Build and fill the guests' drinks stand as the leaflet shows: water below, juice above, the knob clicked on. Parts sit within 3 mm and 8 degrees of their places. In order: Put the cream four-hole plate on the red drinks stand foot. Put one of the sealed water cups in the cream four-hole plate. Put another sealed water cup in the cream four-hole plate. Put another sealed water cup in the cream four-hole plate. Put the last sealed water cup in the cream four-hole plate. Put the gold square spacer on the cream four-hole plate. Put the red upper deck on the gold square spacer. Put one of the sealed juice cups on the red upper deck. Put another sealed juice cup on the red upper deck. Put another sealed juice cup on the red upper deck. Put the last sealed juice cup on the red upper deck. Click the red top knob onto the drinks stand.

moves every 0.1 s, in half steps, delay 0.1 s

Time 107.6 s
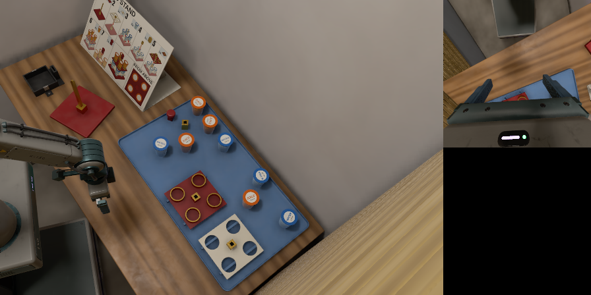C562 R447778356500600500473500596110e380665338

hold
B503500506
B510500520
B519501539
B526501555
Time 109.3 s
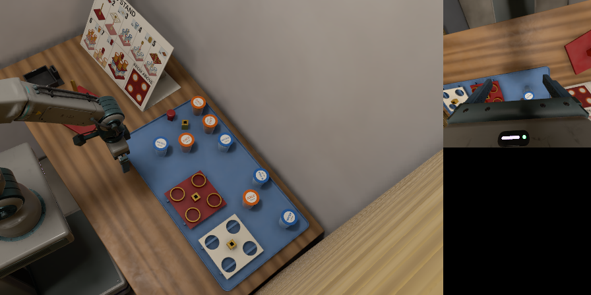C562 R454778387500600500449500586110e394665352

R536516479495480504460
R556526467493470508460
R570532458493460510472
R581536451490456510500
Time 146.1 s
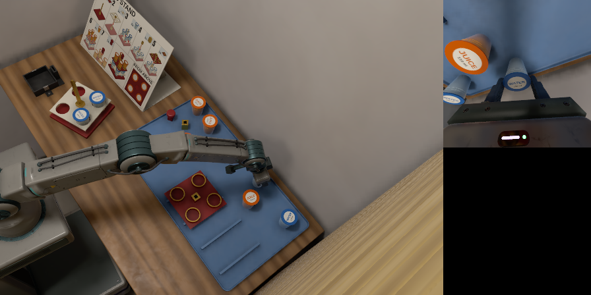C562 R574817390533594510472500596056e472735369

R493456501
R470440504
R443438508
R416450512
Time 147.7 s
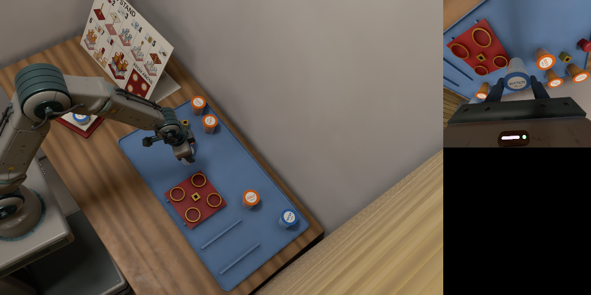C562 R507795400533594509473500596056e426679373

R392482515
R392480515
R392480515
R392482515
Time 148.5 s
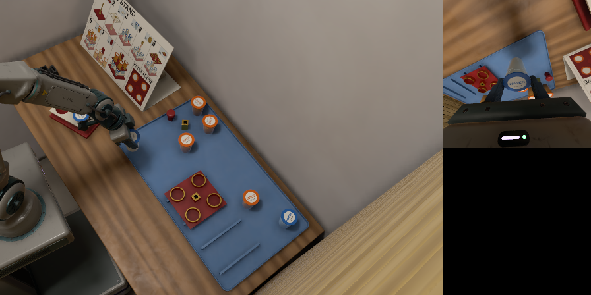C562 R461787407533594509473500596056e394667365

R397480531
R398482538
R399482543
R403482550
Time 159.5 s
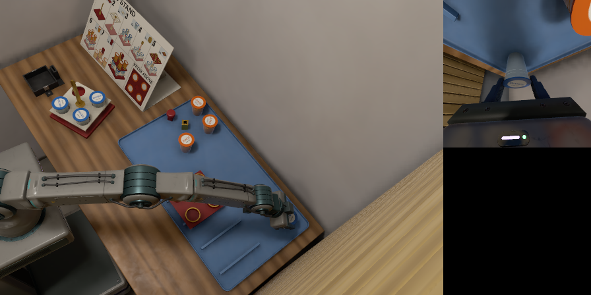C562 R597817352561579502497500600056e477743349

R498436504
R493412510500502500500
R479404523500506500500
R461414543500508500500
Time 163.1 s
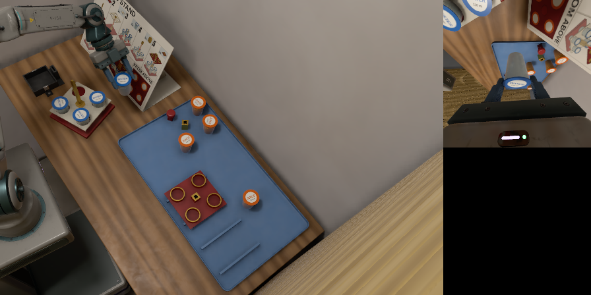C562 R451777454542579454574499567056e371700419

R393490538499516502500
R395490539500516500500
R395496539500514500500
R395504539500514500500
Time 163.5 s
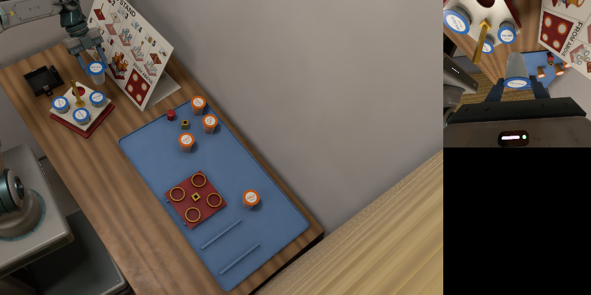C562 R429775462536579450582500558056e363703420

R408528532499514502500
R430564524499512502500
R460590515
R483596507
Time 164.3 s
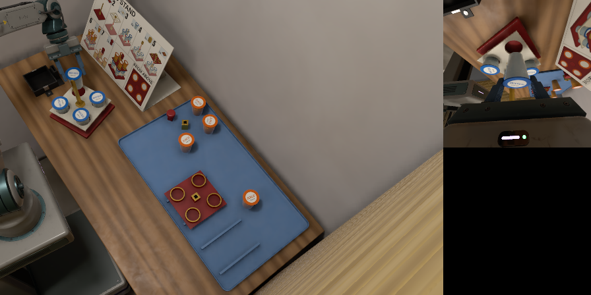C562 R407799470530578446587500549056e356718427

hold
hold
hold
hold
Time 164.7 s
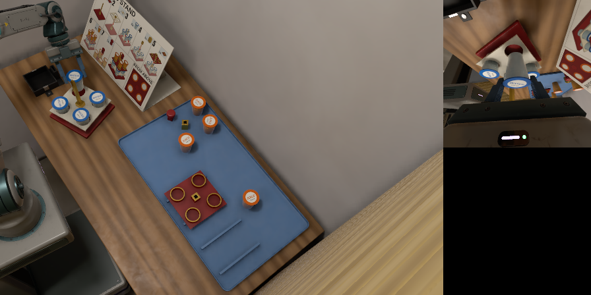C562 R407801470530579446587500549056e356719428

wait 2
R499518497
R496540495
R497554496
R498554499
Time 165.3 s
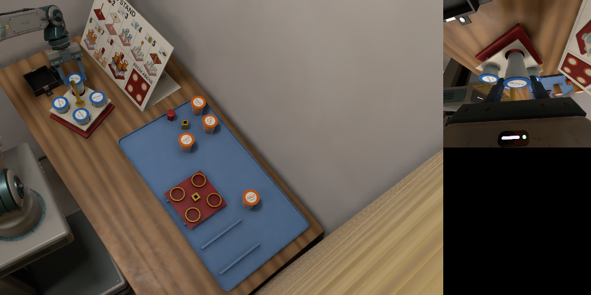C562 R407806470530579446587500549056e356721429

R501542498
R500528500
R500514500
R500506500
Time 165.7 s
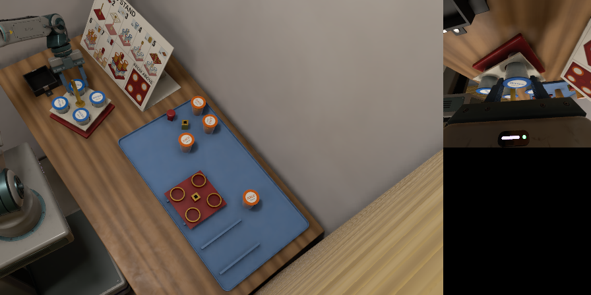C562 R407814470530579446587500549056e356726431

hold
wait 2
R500502500500500500519
hold
hold
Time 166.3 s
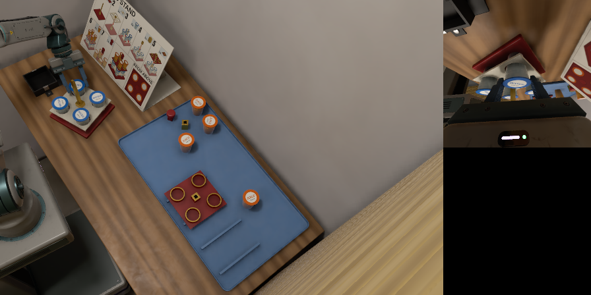C562 R407815470530579446587500549070e356726431

hold
R501486498
R501464498
R500436500
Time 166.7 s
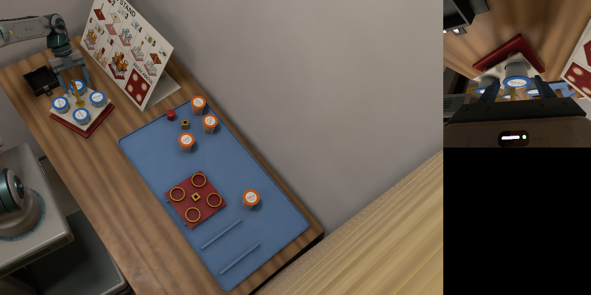C562 R407813470530579446587500549075e356726431

R500410500
R500394500
R499386497
R506384497502502501500
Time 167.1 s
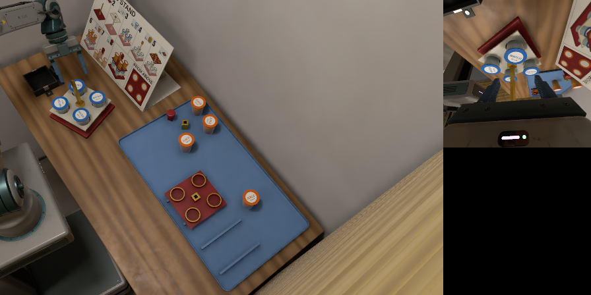C562 R407794470530579446587500549075e356716427

R514386496504504502500
R538412489511506506500
R569456481521510511500
R593498475528514515500
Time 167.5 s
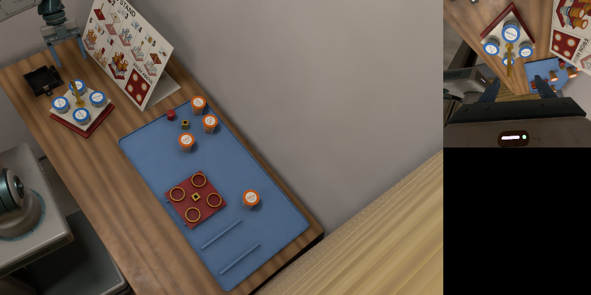C562 R412773468526583451588500547075e360704420

R600528474531516514500
R596546477531516514500
R596550477532514513500
R598550478533514511500
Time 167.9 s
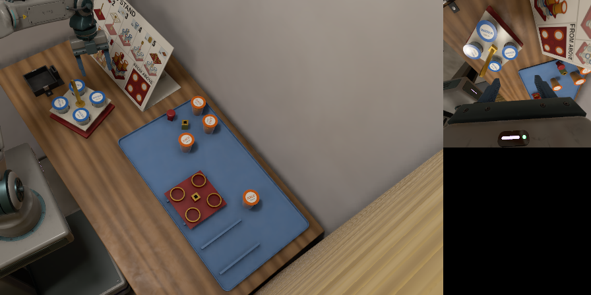C562 R432780463512594468593500536075e372696416

R597548475533514511500
R596548477533514511500e572494493
R598548478534514509500
R600548479535516507500
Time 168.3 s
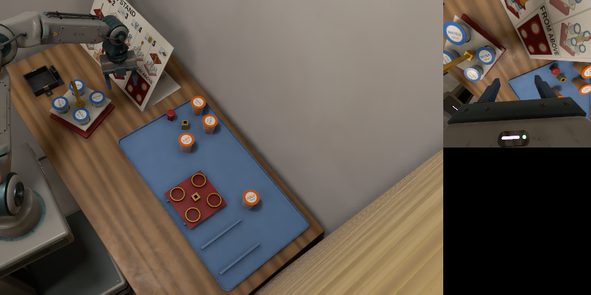C562 R453790458502599490596500526075e387693414

R601544477535516507500
R601544477535514507500
R601546477536514506500
R600546479534514505500
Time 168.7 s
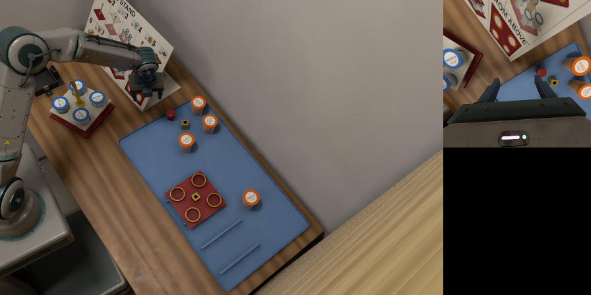C562 R474800453498599515599500516075e406694412

R600544479534514505500
R599540481535514503500
R595540481533514502500
R579532484529512502500
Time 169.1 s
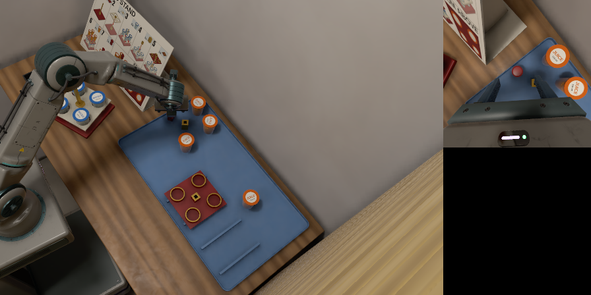C562 R495809448498592538600500505075e427699405

R558524490521508500500
R534512496513504500500
R514506499
hold
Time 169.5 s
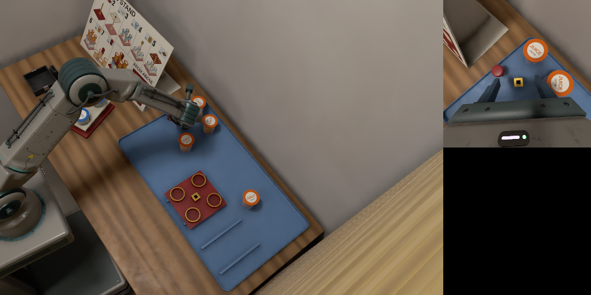C562 R506814446500587550600500500075e440705399

hold
hold
hold
R498516499500502500467e502510508
R498534499e508518511
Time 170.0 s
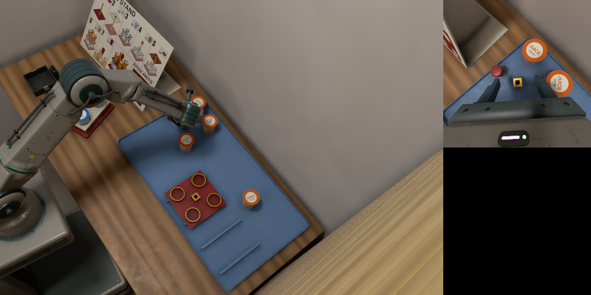C562 R506814446500587550600500500075e441705399

R499548502e513526509
R500548500e517528507
R500540500
R500530500501502498500
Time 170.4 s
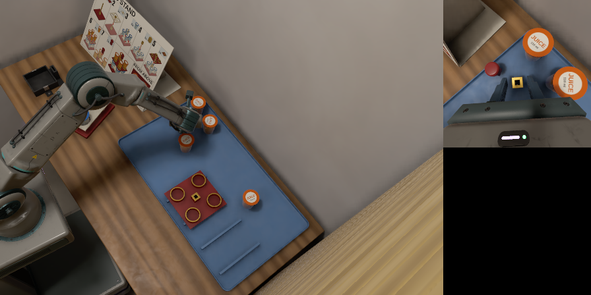C562 R506823446500587550600500499042e443710401

R500516500
R499506497500500500500
hold
hold
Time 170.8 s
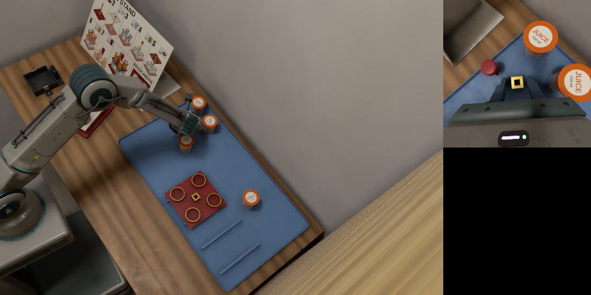C562 R506826446501587550600500499042e445712401

R500498500500500500460
R500498500500500500460
R500500500500500500463
hold
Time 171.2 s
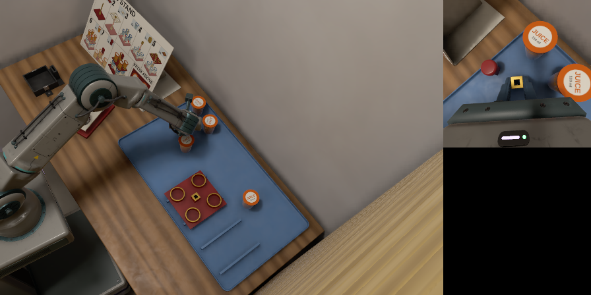C562 R506826446501587550600500499024e445712401

R500496500
R497478501
R493454501500498500500
R471432503500492500500
R447424506500484500500
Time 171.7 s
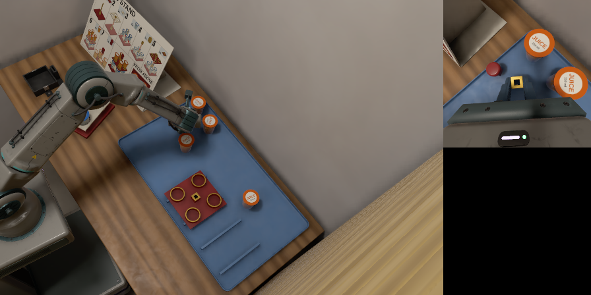C562 R505820446501587550600499500024e443709400

R419430511500476500500
R401442510499468502500
R393448513499466502500
R393450513499466502500
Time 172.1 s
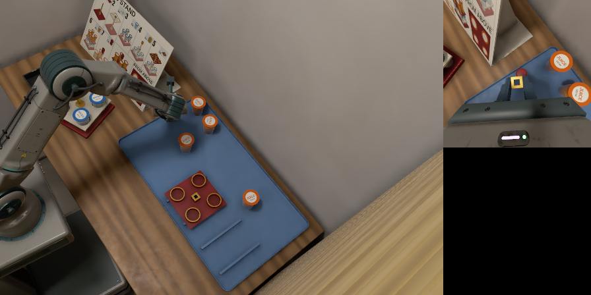C562 R487806448491587549598500518024e433696397

R391450512500466500500e440454488
R392450510500466500500
R392450510499466502500
R394450511499466502500
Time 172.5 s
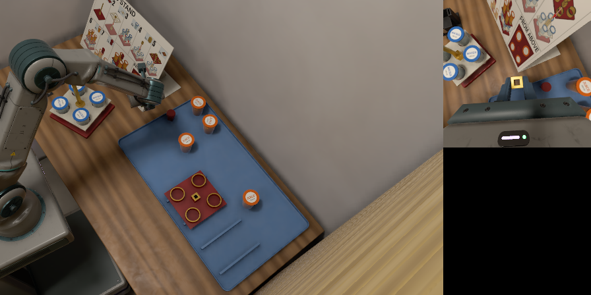C562 R465796451480587546591499541024e420686394

R394450511499466502500
R394448511500466500500
R392448510500466500500
R394450511500466500500
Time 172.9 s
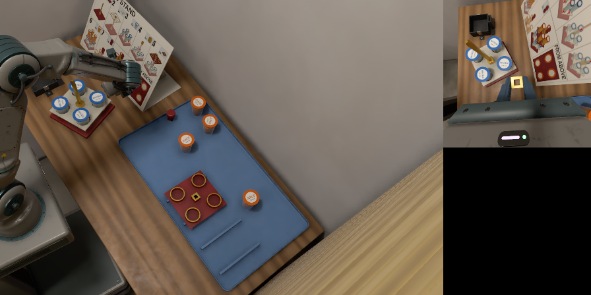C562 R442785454470587540579499562024e409678389

R395450509499466502500
R395450509499466502500
R400454508500468500500
R411462509500472500500
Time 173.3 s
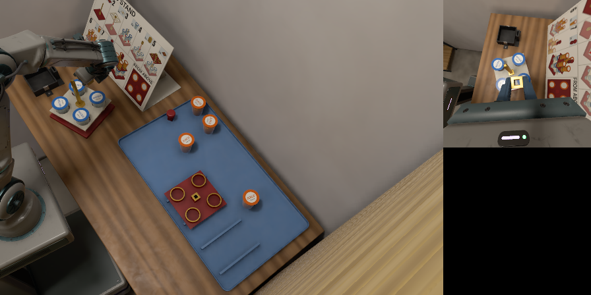C562 R420774456461587531561500579024e400673382

R438488505499482502500
R466514504499490502500
R487518502
R497508501502498501500
